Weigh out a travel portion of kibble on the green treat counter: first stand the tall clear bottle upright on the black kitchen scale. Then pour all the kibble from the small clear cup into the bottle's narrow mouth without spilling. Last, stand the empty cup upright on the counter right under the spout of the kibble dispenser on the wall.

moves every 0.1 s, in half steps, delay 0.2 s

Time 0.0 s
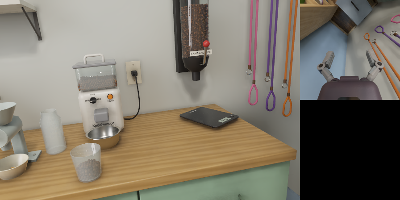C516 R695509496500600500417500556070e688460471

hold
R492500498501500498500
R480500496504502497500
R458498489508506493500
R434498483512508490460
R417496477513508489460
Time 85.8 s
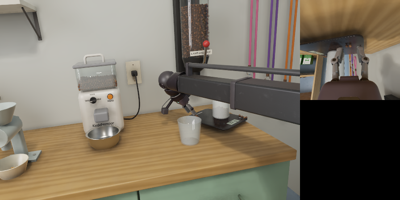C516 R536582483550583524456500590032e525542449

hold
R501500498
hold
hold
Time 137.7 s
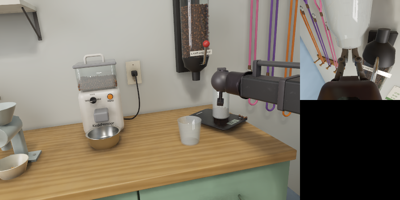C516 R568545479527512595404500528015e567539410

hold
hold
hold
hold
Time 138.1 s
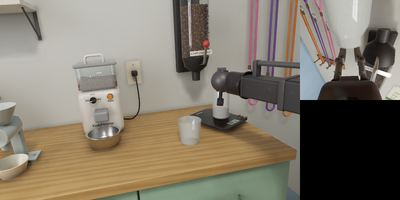C516 R568545479527512595404500528019e567539410

hold
R497498485503500499500
R492498469
R487510448492502503500
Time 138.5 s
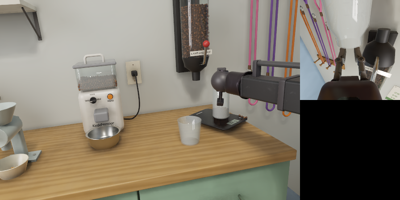C516 R568545479527512595404500528019e567539410

R482528441483502507500
R484546449474500507500
R491558466466500509500
R498560478464496508500
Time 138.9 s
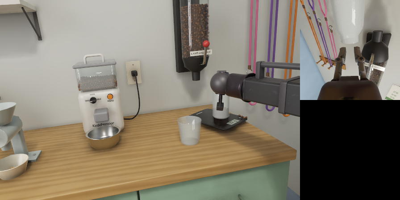C516 R565549468528520594404500529019e565539401

R507556483465490506500
R523544492471478503500
R541534504476470499500
R556532514477470497500
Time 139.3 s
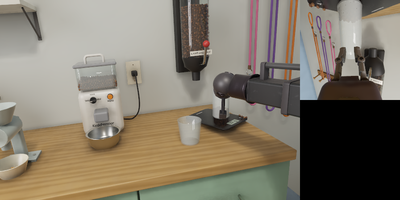C516 R565561463521544587403501523019e566539399

R561534521476470499500
R557534525476470499500
R551532527476470499500
R541530526478468500500
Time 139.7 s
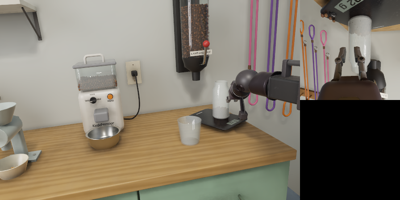C516 R577568466503558581400504500019e583539402

R534528525478468500500
R528528524476470499500
R525528522474472498500
R516530517473480495500
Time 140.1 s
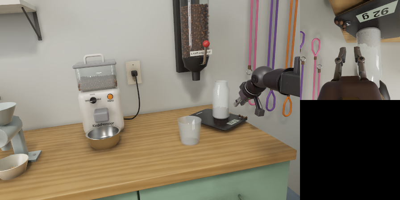C516 R586574472485571569403503477019e598539412

R509530514471488491500
R500528509472494492500
R497522505475500491500
R498518504480502492500
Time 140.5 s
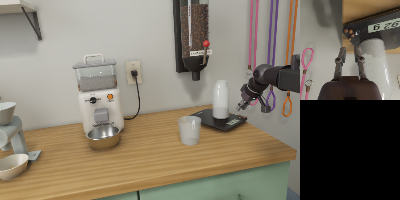C516 R589580476480584551407500464019e604539424

R496514503482502491500
R498512504483500493500
R498510504485500494500
R499508502487500495500
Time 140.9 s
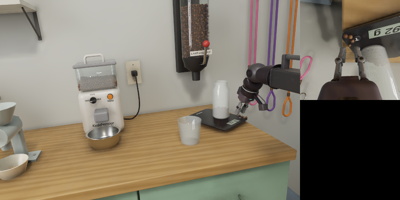C516 R588584476486591539407500464019e601539432

R499506502491500495500
R501504503493500496500
hold
hold
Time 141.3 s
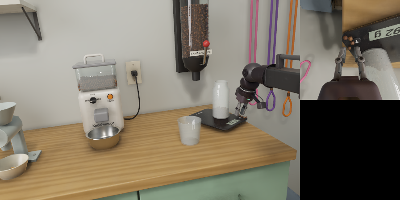C516 R588586477489595531407500464019e599539437

hold
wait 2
R500502500496502500500
R499504502492502498500
hold
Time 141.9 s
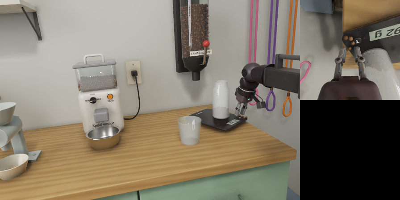C516 R588586477489595529407500464019e599539438

hold
hold
R500500500498500499491
hold
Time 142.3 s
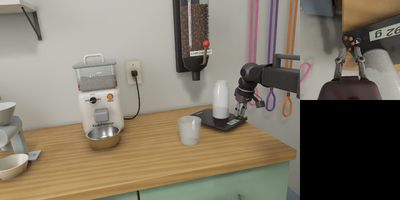C516 R588586477490596526406500465019e599539440

hold
hold
hold
hold
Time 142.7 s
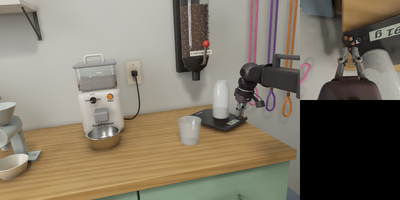C516 R588586477491596525406500465009e598539440

hold
hold
hold
hold
